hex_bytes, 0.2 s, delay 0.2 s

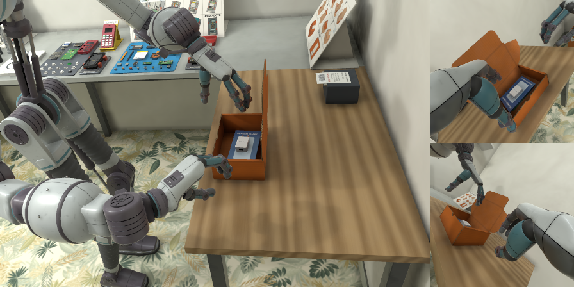R -74 657 675, 56 71 43, 56 -71 43, 39, tips 21 28 153, 30 87 155, 6 88 155. L -45 617 970, 7 100 -5, -83 9 54, 119, tips 22 14 152, 30 -128 154, 5 -128 154. Base. Camera 1531, -7 62 78, 99 11 0

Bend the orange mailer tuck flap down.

800800800800800800AAB80080080080080080080080080081A7A76B68328426FA2B68027AB8007FF8577FE800837800800800800
